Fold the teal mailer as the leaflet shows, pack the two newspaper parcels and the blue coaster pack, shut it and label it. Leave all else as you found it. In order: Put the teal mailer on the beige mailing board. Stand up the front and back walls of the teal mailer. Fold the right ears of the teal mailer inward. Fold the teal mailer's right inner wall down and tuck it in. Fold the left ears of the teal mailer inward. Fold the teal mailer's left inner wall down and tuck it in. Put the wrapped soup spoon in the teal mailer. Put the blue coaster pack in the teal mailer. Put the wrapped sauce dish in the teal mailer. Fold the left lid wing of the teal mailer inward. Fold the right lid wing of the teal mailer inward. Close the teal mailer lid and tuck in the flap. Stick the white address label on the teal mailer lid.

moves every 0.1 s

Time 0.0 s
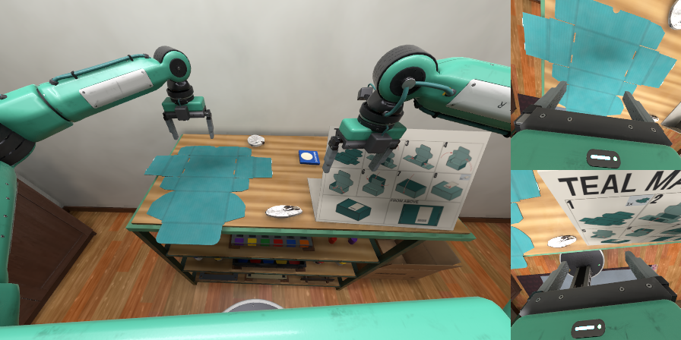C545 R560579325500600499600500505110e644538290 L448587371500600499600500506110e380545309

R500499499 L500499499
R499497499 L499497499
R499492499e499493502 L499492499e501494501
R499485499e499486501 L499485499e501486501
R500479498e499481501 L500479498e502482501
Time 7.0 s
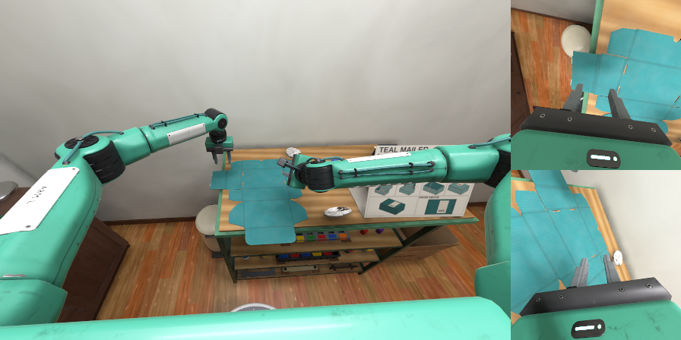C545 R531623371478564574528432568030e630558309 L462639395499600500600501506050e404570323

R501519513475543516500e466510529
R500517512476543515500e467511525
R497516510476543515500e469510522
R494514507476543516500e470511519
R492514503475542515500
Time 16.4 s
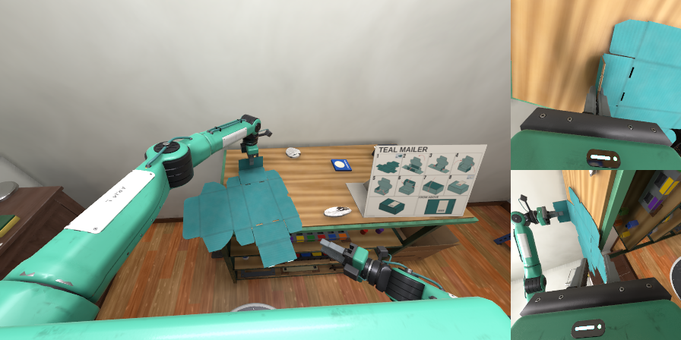C545 R556652307430534562525594477030e654594212 L498650404500600499519499402002e446577328

L564500471501537500500e535500496
L564500466501538500500e533499495
L560499461500537500500e528499494
L555499457500536500500
L548499455500536500500
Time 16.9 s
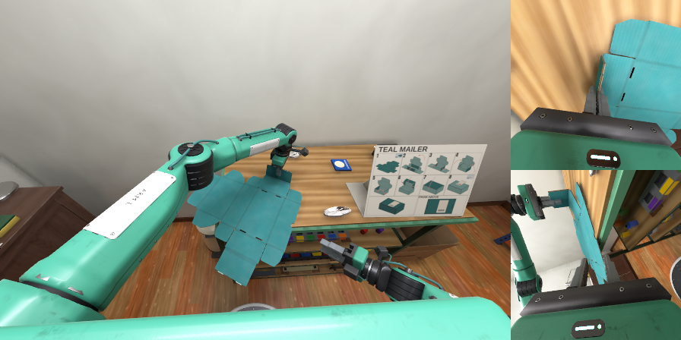C545 R556651307430534562525594477030e653594212 L530650385499600500451499413002e460576325

L541499454500534499500
L533499454500533499500
R495500499501500501500 L525499456500532499500e503498500
R477507501504500505500 L516499460500530500500
R457515504508500509500 L509499463500528500500
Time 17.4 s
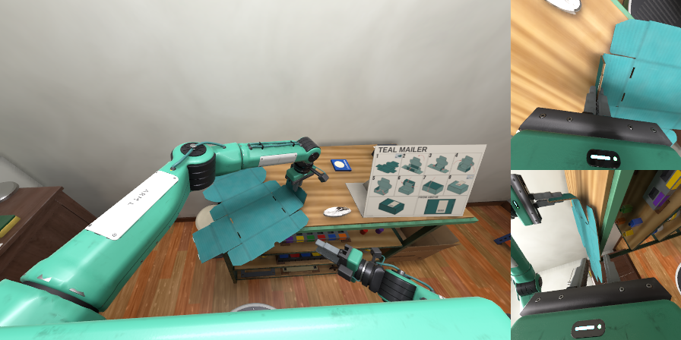C545 R550654308428528563521596481030e651599211 L544650363499600501411499455002e461576325

R444518505510500511500 L503499467499526500500
R440518505511500511500e446572491 L497499471499523499500
R440518505511499511500e439566492 L493499476500521499500
R443518504510499511500e439556495 L491499480500518500500
R462511502506499507500e460533499 L493499488500511500500
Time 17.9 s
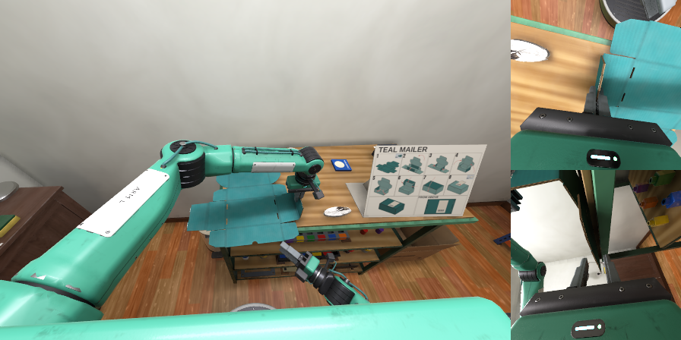C545 R521663311425501566500600499030e622635206 L543650350500600500400499492002e456575327

R485504500502500503500e485512501
Re500501502 L500499499
hold
hold
hold
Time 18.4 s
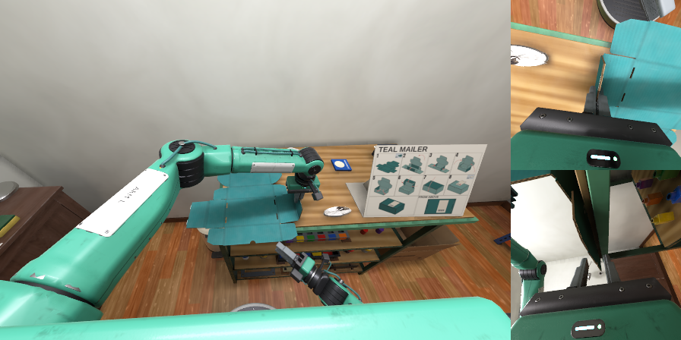C545 R520664311425500566499600500030e618638206 L543650350500600500400499493002e455575327

hold
R499499500 L499498499
hold
R499500499
L499499500
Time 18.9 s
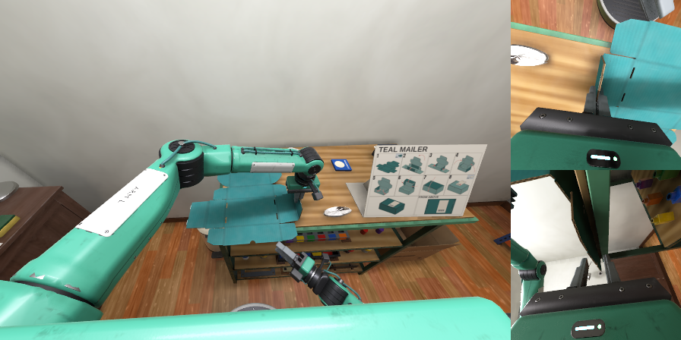C545 R520664311425500566499600500030e618638206 L543649350499600500400499493002e455575327

hold
R495498503 L499499499
R488498512
R482498520
R480498522
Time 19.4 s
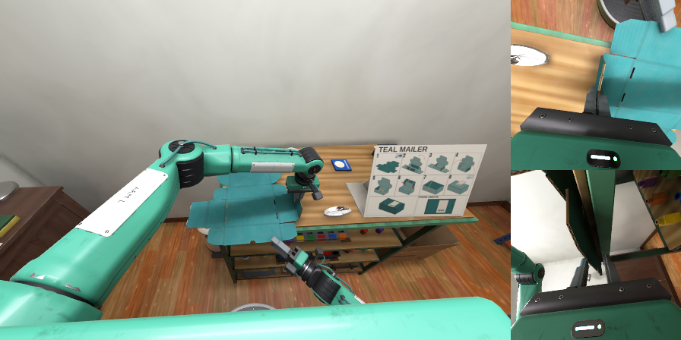C545 R515663318425500566499600500030e616642211 L543649350500600499400500493002e454575327

R484498517
R492498508 L499499499501501500500
hold
hold
R499500499500499500470
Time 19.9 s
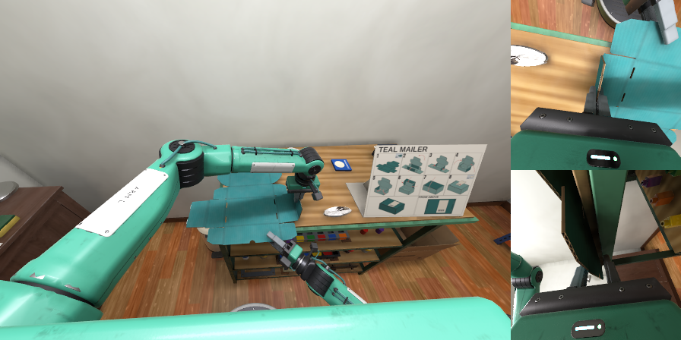C545 R512663321425500566499600500030e614644217 L543649350499600500400499494002e455575327

hold
hold
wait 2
L500498499
hold
hold
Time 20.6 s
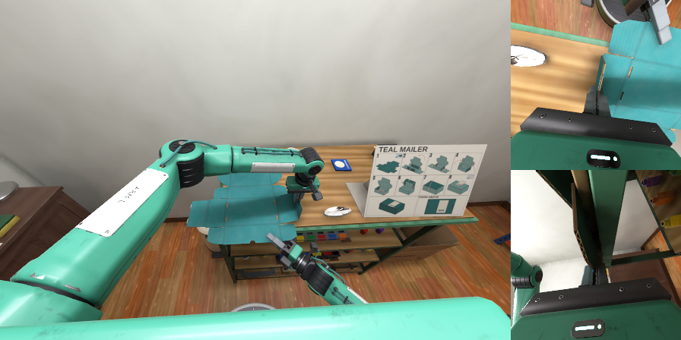C545 R512663321425500566499600500003e614644217 L543650350499600500400499494002e455575327

L503498499500500499540
L505498499500500499540
R499499498500500500500 L507498499500499499540
R500499499 L506496500500499499534
L505482500e504489500
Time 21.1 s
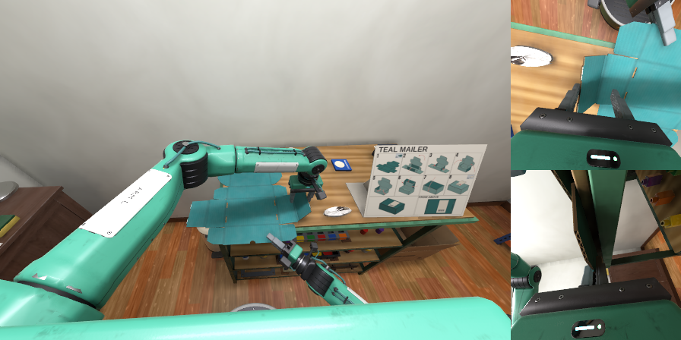C545 R512663321425499566499600500003e614644217 L546648350500600499400500493060e457575326

L500467500500498500491e498479502
L485461504500488499500
L468465508499476499500
L452469514498465498500
L442472517498457498500e444486504
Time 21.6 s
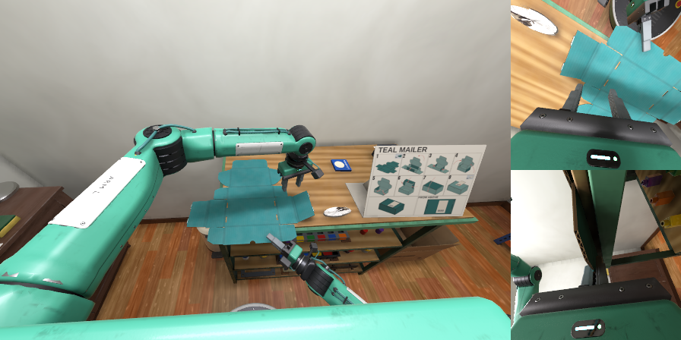C545 R512664321425500566499600500003e614644217 L531631355502600499410501455051e444566329

Re500500501 L439474518498454497500e441486500
R499499499 L439473517498453497500e441486497
L439474517497453497500e444489493
L439474517497454498500e448487490
L439475517497453498500
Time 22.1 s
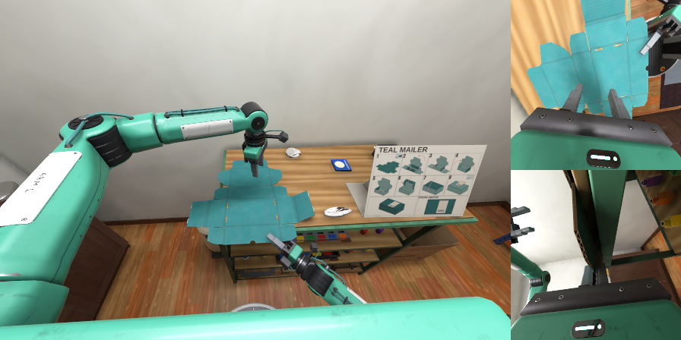C545 R512663321425499566499600500003e614644217 L500617365508600499475501403051e413558326

L441477517496452497500
L449489513493451495500
L456502509490450494500e464507485
L461508507488449492500e466510484
L462508507488448491500e466511483
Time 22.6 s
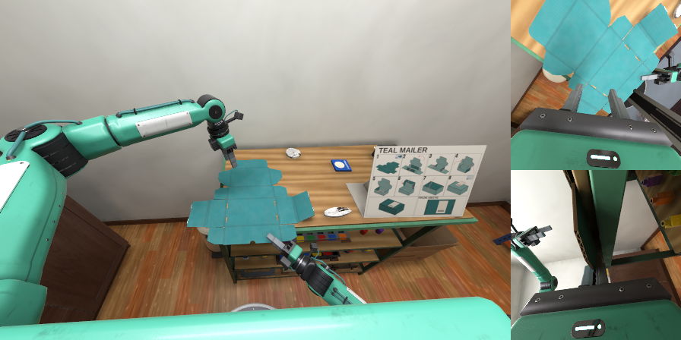C545 R512664321425500566499600500003e614644217 L475616371521598496561484423051e391559318

R499498499500500502500 L461508506487448491500e466512480
R499497499500500505500 L461508506487448492500e468509479
R499496499500500507500 L461508507487448492500e468507477
R499496498499500508500 L464508506486449492500e472507478
R498495498499500509500 L474507504481452491500e482510485
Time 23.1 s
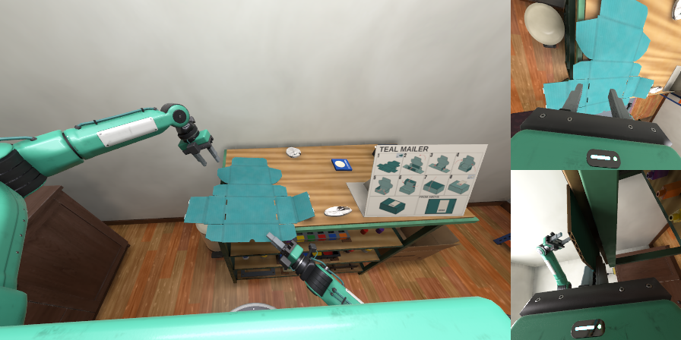C545 R512661321425493566489599499003e612646215 L455620375538593500592462510051e374563306

R499494499499500510500 L484507503475455489500e490512490
R499495499500500510500 L488509502472456487500e493514493
R499495499500500510500 L489509502472456487500e491511491
R499496499499500509500 L488508502472456488500
R499495499499500509500 L488506502472456488500
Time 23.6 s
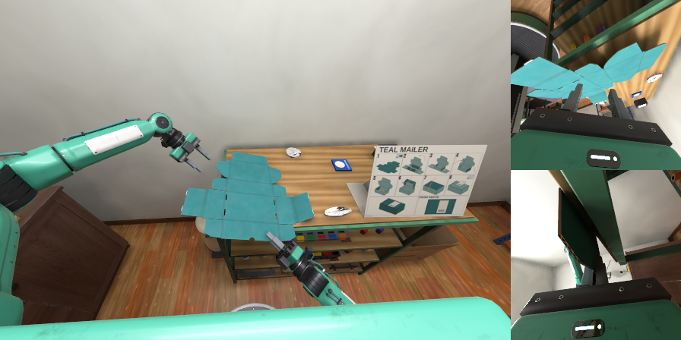C545 R511659321428481566474596499003e607647213 L448624376560580496541473587051e368569300

R499496498499500508500 L488507502471456487500
R500497498499500507500 L490508501470457488500e489508487
R500498499499500505500 L493509501464464490500e499506498
L498509501457473490500e512508511
L502509501453477489500e518513516
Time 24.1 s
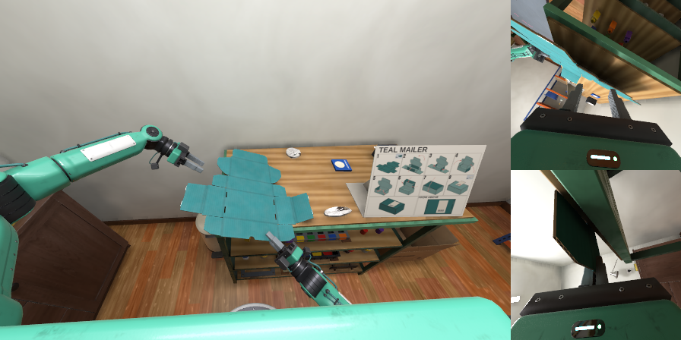C545 R511658321429476566467594499003e605649212 L445630378577564493478537590051e366574297

L502508501453477489500
L501509500453477490500e515525508
L500508500456479490500e513525505
L501505499472487494500
hold
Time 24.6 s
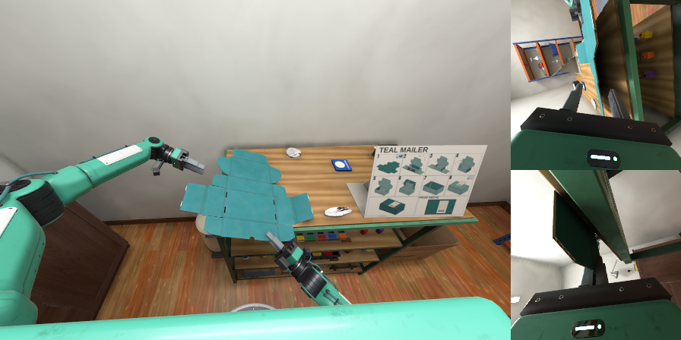C545 R511658320429476566467594499003e605649212 L445634378589542483466587535051e372583301

L501498499499500500500
hold
hold
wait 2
L502499498
L503499498
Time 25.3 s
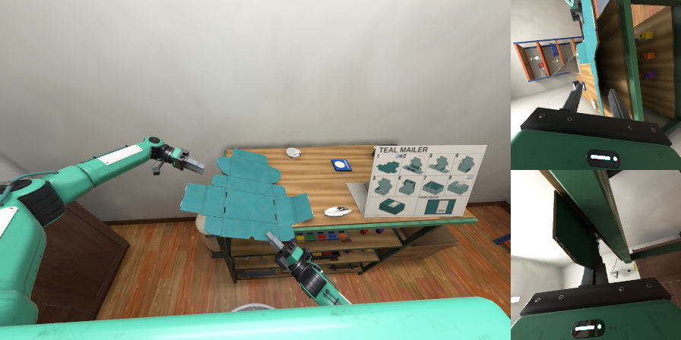C545 R511658321429476566467594499003e605649212 L445634378589542483466587535051e372584301

hold
hold
hold
L512507503
L525515506500501500500e520518511
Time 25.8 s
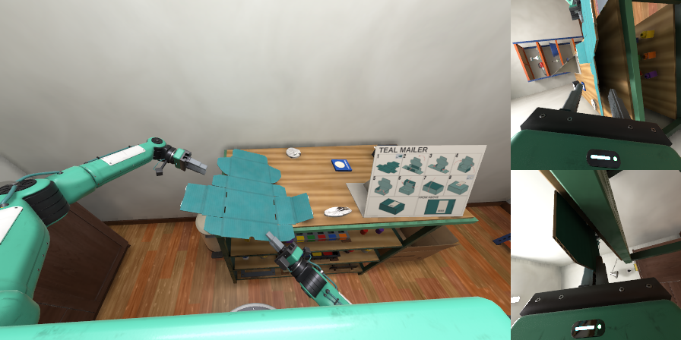C545 R511658321429476566467594499003e605649212 L449636379589542482466587536051e374584302

L535517503
L538515498
L538512494
L535511493
L532511494
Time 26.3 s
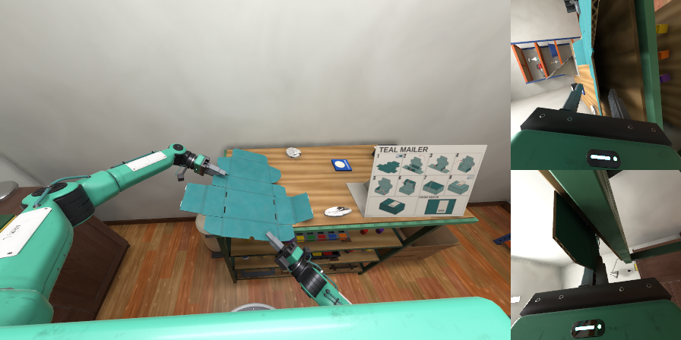C545 R511658321429476566467594499003e605649212 L467643378589542482466587536051e382592306

L531510495500500500460
L520503496500500500460
L509497497500500500460
L503492498500500500479
L503491498
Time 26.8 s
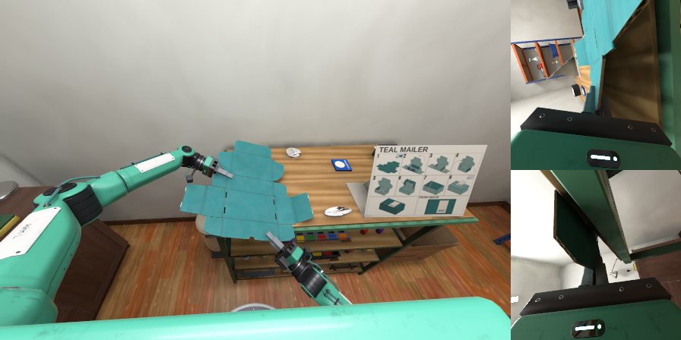C545 R511658321429477566468595499003e605648212 L475643376589541481467588535004e385594307

hold
L501499499
hold
hold
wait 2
R501498501493499501510 L500501499503500501500
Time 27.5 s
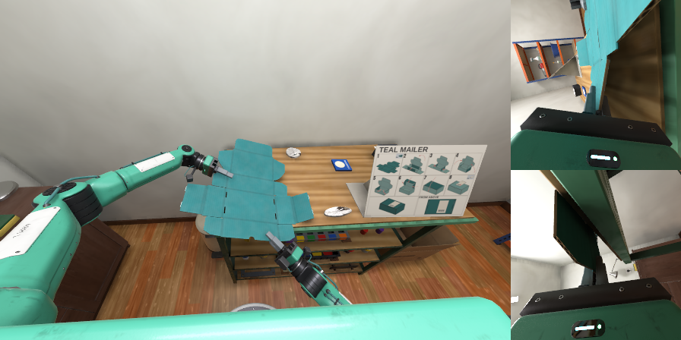C545 R511658321429477566468595498003e605648212 L475642376590540481468588534003e385593307

R501496502488497500509 L500501498503500500500
R500495504486496499500 L500502498503499499500
R499494504486496498500 L499502498503500499500
R500494503484496497500 L498503497507501498500
R501493503482495495500 L498504497511503497500e498504495
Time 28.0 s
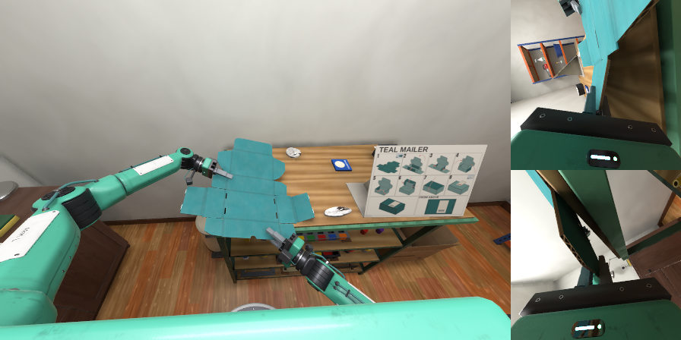C545 R511656322423499564473592470012e617644221 L474644375591537483472587540003e384596306

R500493503480494494500 L498505496514504496500
R500494503480494493500 L498506496514504496500
R499495504479495493500 L497507495514503495500e500519490
R498495505478496492500 L497507494514503494500e501522489
R497495506477495492500e520465569 L497508493513503494500e502523489
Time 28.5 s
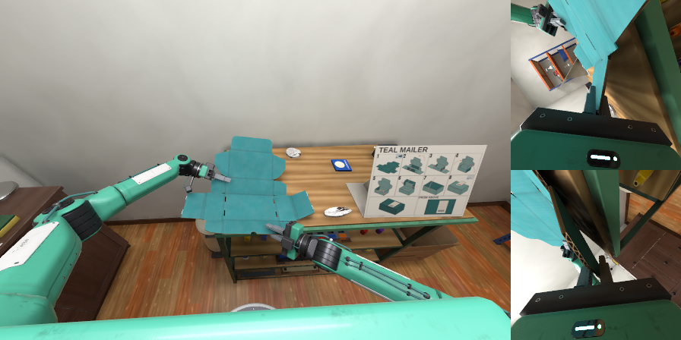C545 R510654324420532551489575435013e634630247 L472648374594532487483577562003e382603301

R497496506477495492500e514463569 L499508493513503494500e504522489
R497497508477496492500e506467562 L500507492515503494500e503519489
R496497508476497493500e499472554 L500506491516503495500
R496497507476498493500e494476549 L499506490517503495500
R495497508476498493500e492481543 L499505491516503496500
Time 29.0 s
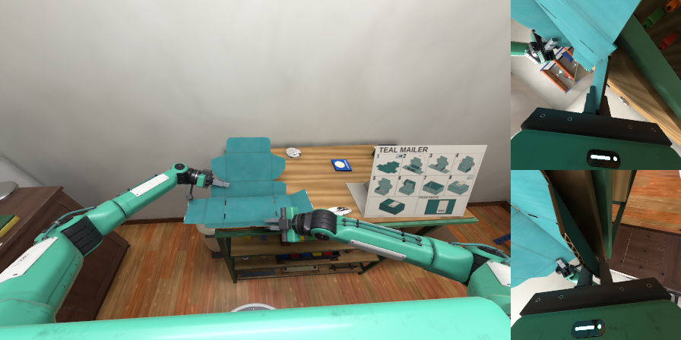C545 R510653327425560527501542409013e637614276 L471652371597525493491557581003e381612294

R496498509476498495500e488485537 L500504492514503497500
R496498509477498497500e487488532 L501502493511503498500
R497498509477499497500 L501501493510502498500
R497498509478499497500 L501501493509502498500
R497498506486499499500
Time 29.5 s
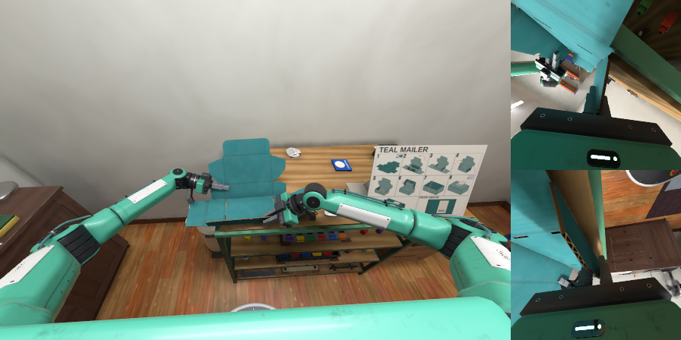C545 R509653331430571498505502400012e631608291 L471652369597523497494541591003e380616289

R497498503495500500500 L501501496
hold
hold
R502496514500498501513
R505494527500496501523
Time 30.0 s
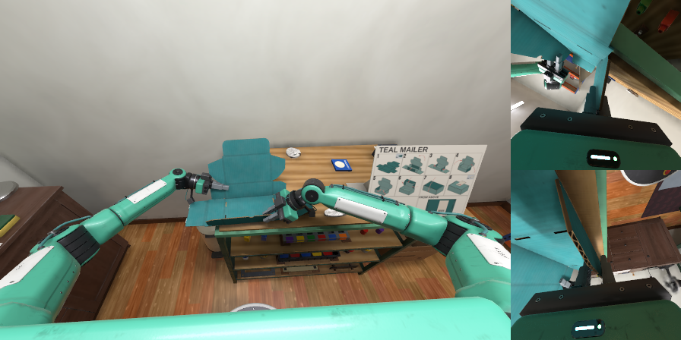C545 R510652335430571495507499400029e630608293 L471652369597523497493541591003e380616289

R503496529502496501500
R500498523503498501500
R499500520504500500500
R498500520504501500500
R497502519505501501500 L502501495
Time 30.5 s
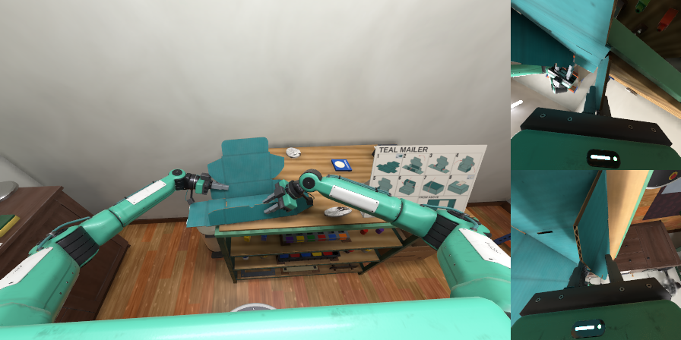C545 R510652345430571495510503401036e626608297 L470652370598522499492541591003e379616288

R497503517505501501497
R498505514504501501500
R498506511504501501500
R499505507 L502501495500504501500
R499503505
